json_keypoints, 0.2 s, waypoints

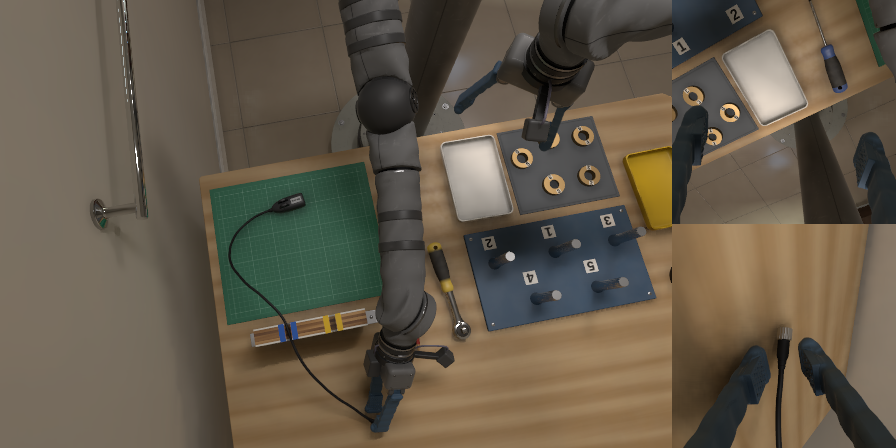R 876 -190 27, 75 -16 -65, 67 19 72, 26. L 416 2 299, 0 0 -100, -46 -89 0, 124. Camera 726 -259 953, -23 0 -97, 2 100 0
{"right": {"points": [786.1, -170.4, 104.4, 860.4, -194.2, 10.3, 891.1, -185.6, 43.7]}, "left": {"points": [416.1, 2.1, 418.6, 383.0, -61.9, 298.7, 449.3, 65.9, 298.5]}}

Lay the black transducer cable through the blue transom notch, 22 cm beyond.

{"right": {"points": [779.8, -168.8, 130.2, 853.3, -192.6, 35.6, 884.3, -184.0, 68.7]}, "left": {"points": [416.1, 2.2, 418.6, 382.9, -61.9, 298.7, 449.2, 66.0, 298.5]}}
